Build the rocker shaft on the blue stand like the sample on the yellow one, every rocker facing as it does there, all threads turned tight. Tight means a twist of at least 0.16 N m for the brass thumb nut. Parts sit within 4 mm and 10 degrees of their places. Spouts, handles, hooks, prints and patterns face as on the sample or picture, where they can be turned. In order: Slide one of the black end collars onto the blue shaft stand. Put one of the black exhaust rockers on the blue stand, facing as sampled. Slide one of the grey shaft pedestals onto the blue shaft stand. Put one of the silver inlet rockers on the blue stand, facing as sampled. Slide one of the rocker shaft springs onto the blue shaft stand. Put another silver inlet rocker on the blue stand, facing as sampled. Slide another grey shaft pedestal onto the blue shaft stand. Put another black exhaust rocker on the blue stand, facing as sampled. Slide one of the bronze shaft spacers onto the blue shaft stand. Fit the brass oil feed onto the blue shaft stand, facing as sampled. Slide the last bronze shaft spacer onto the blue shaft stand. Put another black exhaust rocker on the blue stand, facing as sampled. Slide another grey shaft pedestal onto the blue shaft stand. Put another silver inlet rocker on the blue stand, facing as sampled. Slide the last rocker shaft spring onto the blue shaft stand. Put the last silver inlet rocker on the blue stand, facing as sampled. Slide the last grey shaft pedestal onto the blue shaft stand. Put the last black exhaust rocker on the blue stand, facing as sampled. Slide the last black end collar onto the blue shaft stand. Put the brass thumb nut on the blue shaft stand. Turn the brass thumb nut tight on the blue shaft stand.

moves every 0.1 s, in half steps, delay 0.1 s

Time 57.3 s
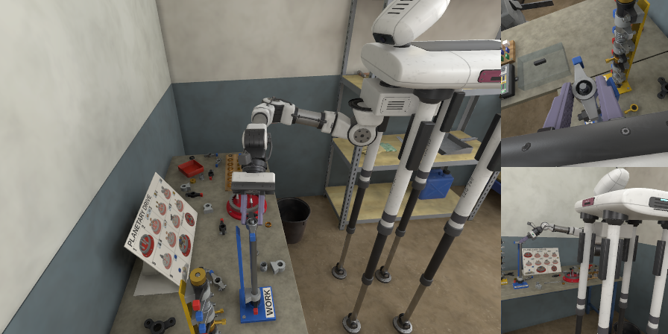C533 R500622367494560420400499506030e520597503

R499602503
R499606503
R499608503
R498608501
R498606501
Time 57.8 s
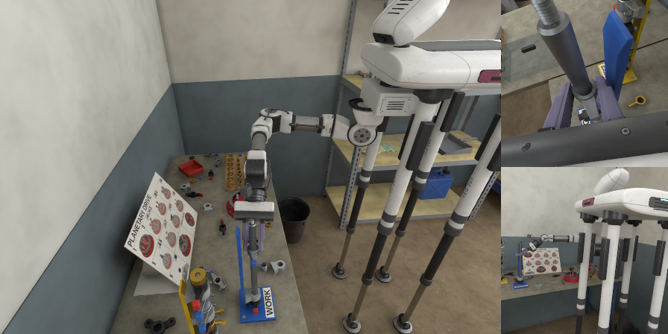C533 R500648367495559420400499506030e519609504

R498606501
R498604501
R498598501
R498586501
R498574501
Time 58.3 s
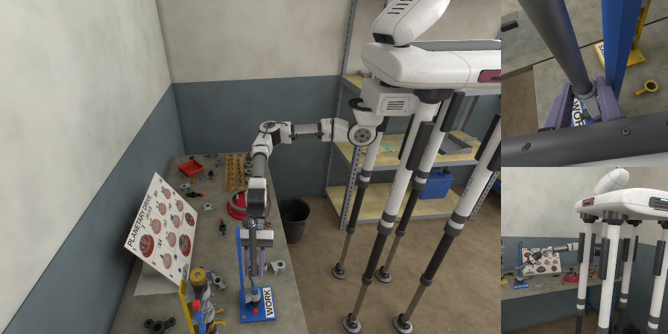C533 R500675367495559420400499506030e519624502

R498558501
R499546503
R498530501
R498520501500502500510
R498508501500502500504
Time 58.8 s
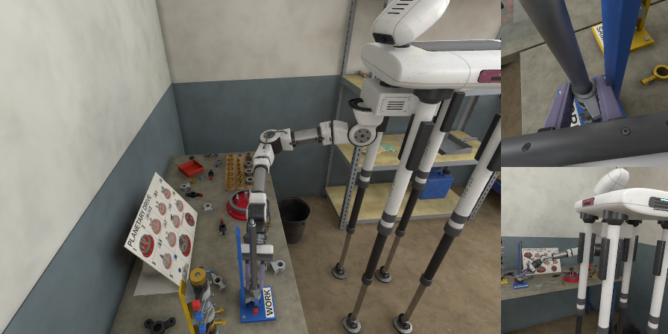C533 R500690367495559420400499506029e521632501

R498502501
hold
hold
hold
hold
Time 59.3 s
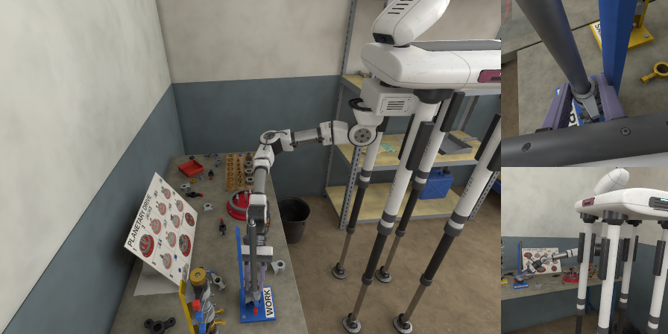C533 R500691368494559420400499507033e521633501

hold
hold
R502500499
R502500496500500500491
hold
R502500499
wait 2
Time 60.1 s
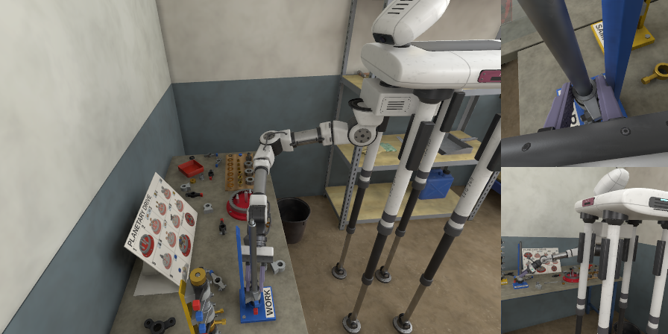C533 R501691367494559420400499507029e521633501

R500502500502510499493
R500502500502520499510e504514502
R500500500500516500504
hold
hold
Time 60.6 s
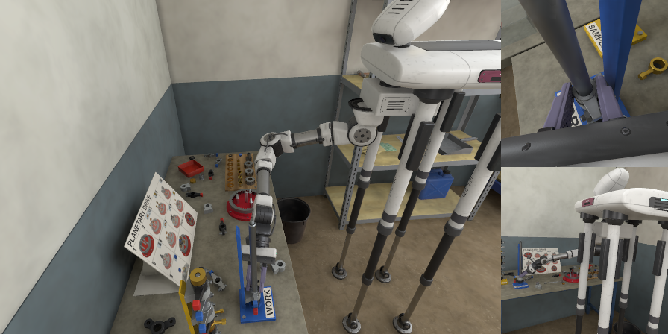C533 R500691367486559421401499516029e521635501

R500500500
hold
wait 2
R500492500
R501480502
R501464509
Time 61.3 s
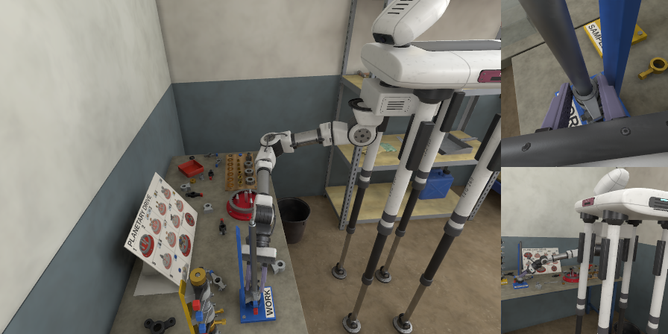C533 R500690367486559421401499516033e521635501

R503452521499502498500
R508450551502504499500e506470557
R514458573502508499509e515478575
R515474571506520499500
R514488555508532498500
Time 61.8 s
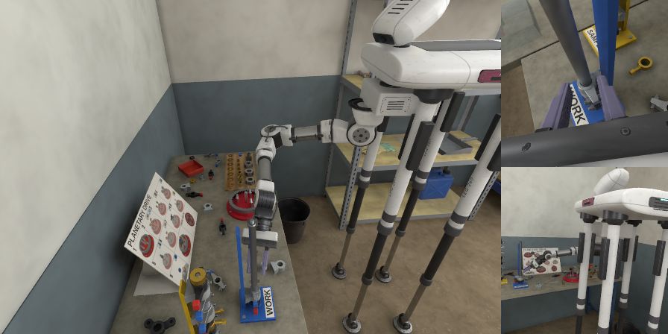C533 R502680377484560422402500520033e523630512

R511498538510536497500
R506502529509538495500
R506506525509538495500
R506506522509540495500
R507508519509538495500
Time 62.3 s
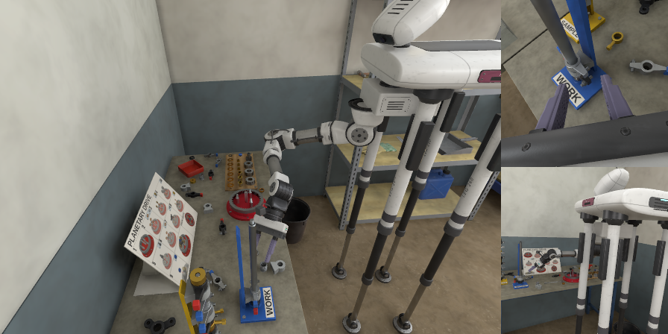C533 R504678387463566435413500549042e527639517

R506508517509538495500
R506510517507538496500
R508512516506538494500e494512464
R507514519506538494500
R507516519504540495500
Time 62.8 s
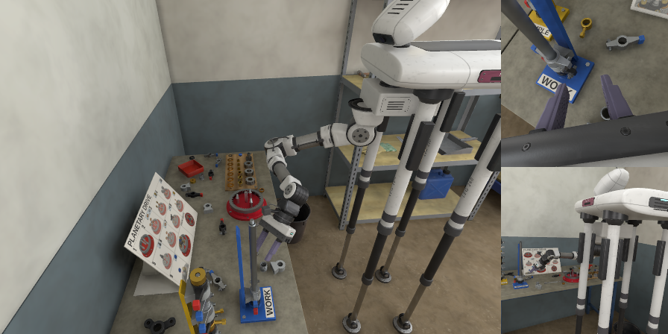C533 R506680392447572455435500576042e526645509

R506518517502540496500
R506520517502538496500e495506461
R506522517502538499500e483478461
R508526516501540502500e479464457
R507528515499540503500e479460454
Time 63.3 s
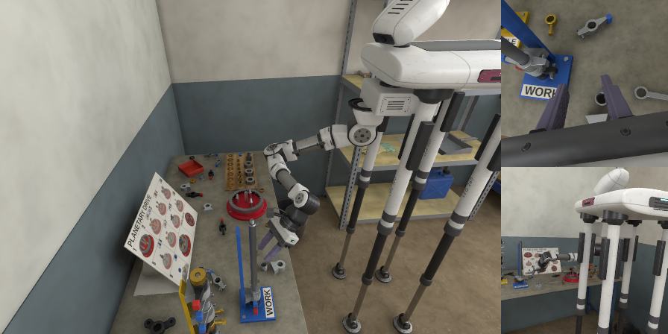C533 R508685397437574477465500594042e525647499

R505530516499538503500e484464454
R505530516500536504500e489474451
R506530513500534504500e493484453
R505524509500526504500e496490463
R503516505499516503500e499494475
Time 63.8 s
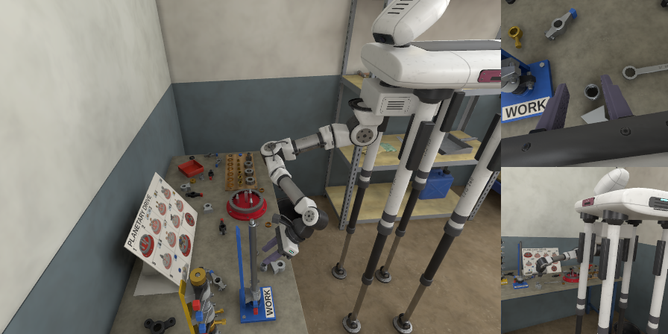C533 R509693401430571499499500600042e521639487

R500508504501508502500e499494487
hold
hold
R496508500e498494501
R488520500e496488498
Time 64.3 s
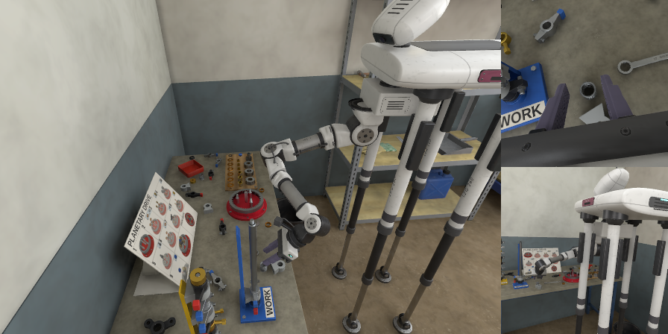C533 R509695402429570505506500600042e521638483

R486536499e496484493
R488546500e496482489
R493546500e495478484
R497540499e495476480
R498526501e495476484
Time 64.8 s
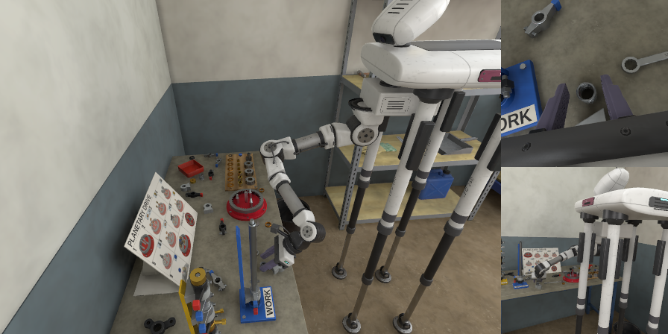C533 R506705402429570505506500600042e520632479

R503516501e497484488
R500506500e498490497
hold
R500500500
R500500500500500500473
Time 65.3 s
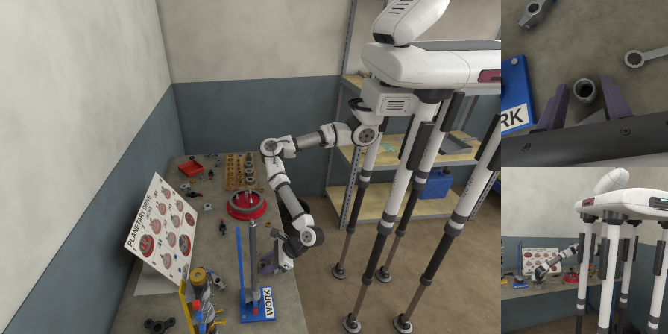C533 R506708402429570504506500600042e519630478

hold
R500500500
hold
hold
hold
hold
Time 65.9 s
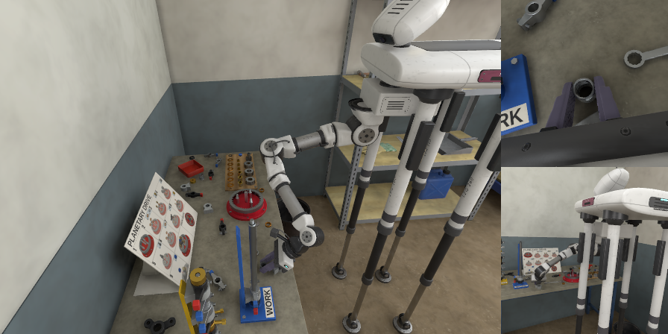C533 R506708402429570504506500600026e519630478

hold
R500492500
R500480500
R500462500
R501446497500498500500
R501426490500494500500
R501410483500492500500
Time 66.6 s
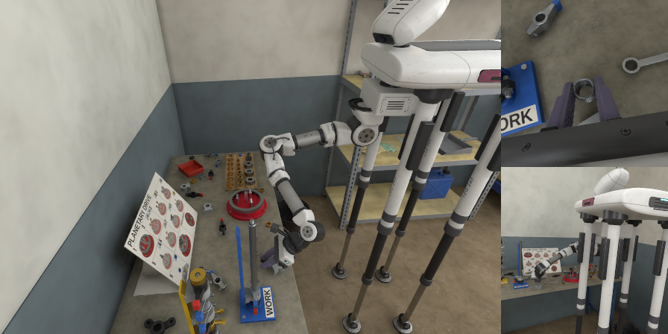C533 R506701402429570504505500600026e519627479

R502400476500490500500
R503396470500488500500
R504394467500486500500
R504394467500486500500e501434497
R504394465500484500500
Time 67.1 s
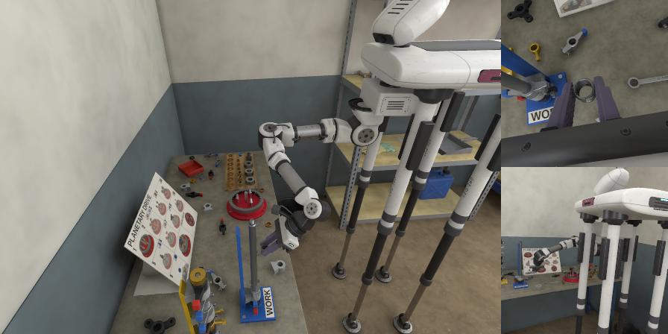C533 R507672395429571496494500600026e518609480

R504394465498484501500
R503394463500484500500
R503396463500484500500
R505396462500484500500
R505396462498482501500
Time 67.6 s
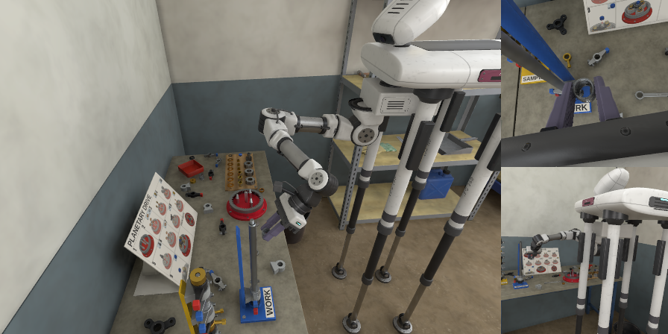C533 R508647386431571487481500598026e519598479

R505394462500482500500
R504396465500484500500
R504400465500486500500
R504410467498486501500
R503434475498488501500
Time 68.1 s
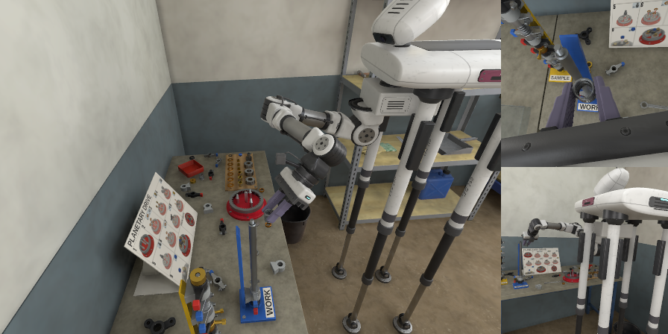C533 R510620376433571477467500594026e522586477

R502458485501492502500
R499480494
hold
hold
hold
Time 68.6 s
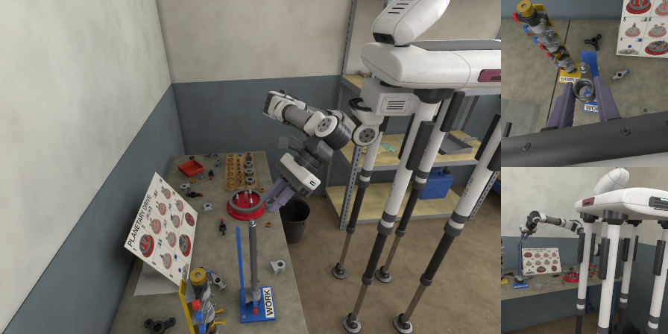C533 R510610373434570473462499592026e524582475

R487502494
R471502487497500499500
R451506481
R442512477
R456520482
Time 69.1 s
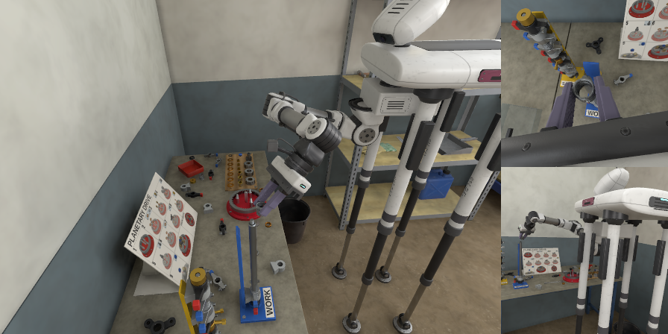C533 R503611370435571473462500592026e523583474

R479524489
R493526497
R500528500
R500542500500502500500
R500558500
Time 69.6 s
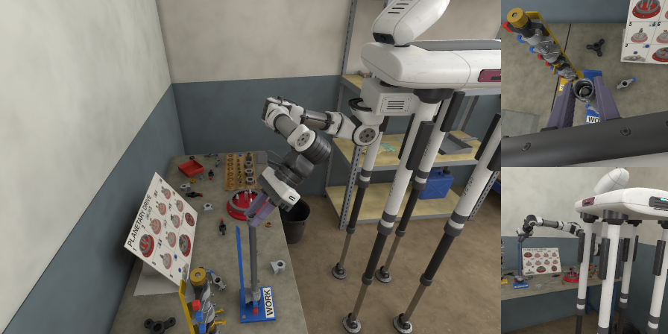C533 R499618368434570472462501592026e522587473

R500580500
R500600500
R502610499
R502614499
R502614499
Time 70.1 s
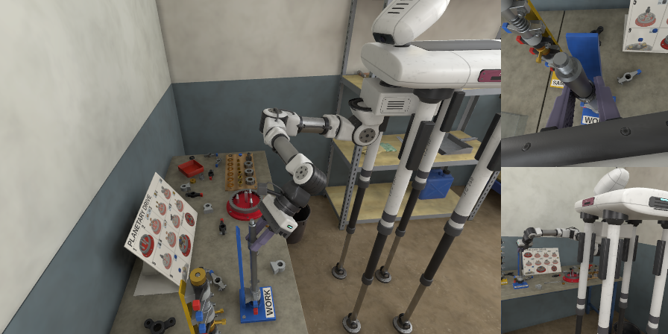C533 R499642368434570473462500593026e520597473

R500614500
R500610500
R502606499
R501594497
R501582497
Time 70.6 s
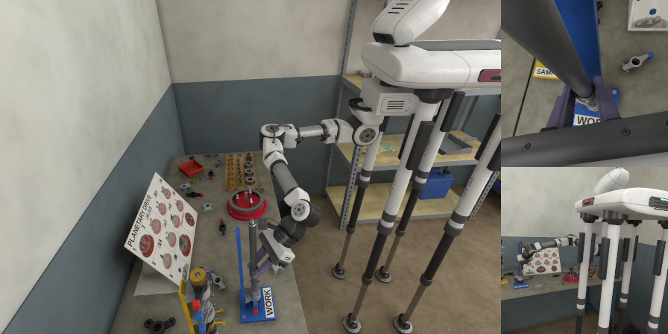C533 R499670368434570473462500593026e519612471

R501566497
R502552499e503524493
R502534499e501508495
R501522497500500500513e501506495
Re501506497
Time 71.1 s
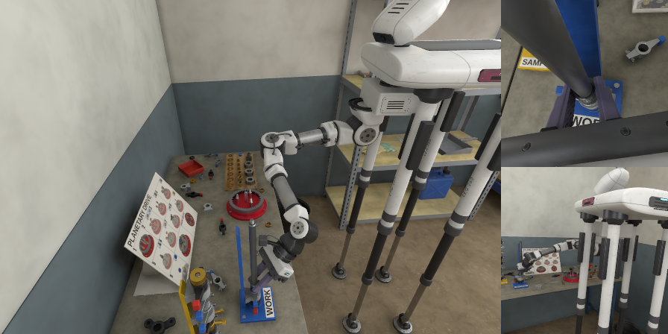C533 R499685368434570473462500593026e519620470

hold
hold
hold
R498500501
hold
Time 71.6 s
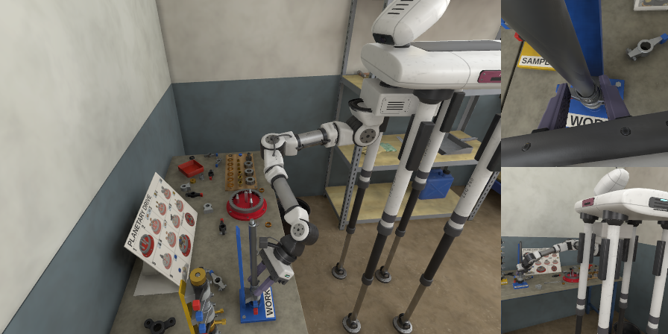C533 R499685367434570473462500593039e519621469

hold
hold
R508498505
R520494509503500501500
R537490515
R548488525
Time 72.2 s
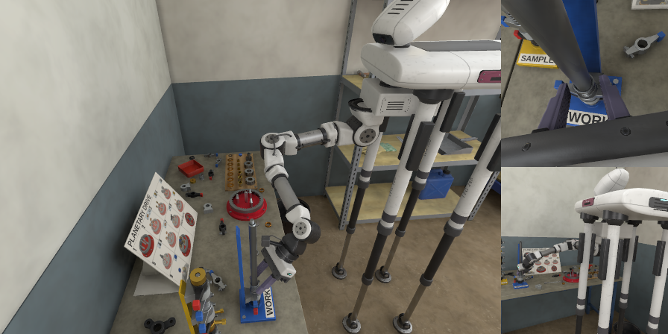C533 R503684369434570474462499593039e519620470

R544486553499502498500
R532486581501504497540
R512488600501506495540
R496490610503506493540e496480598
R483490615503506493540e502476608
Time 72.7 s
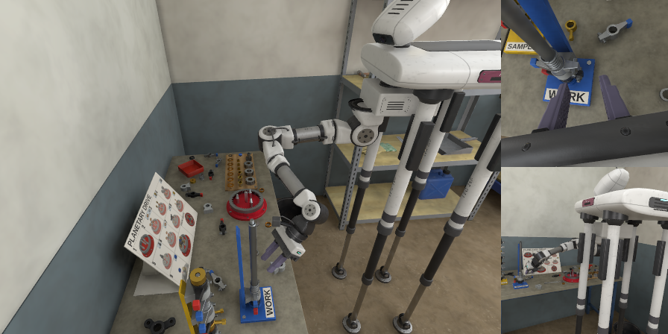C533 R509681390435572476465500594039e517618487

R480492615503506493540e509474611
R476494615503508493540e517476609
R474494612503508493535
R472494613503508493500
R472494613503506493500
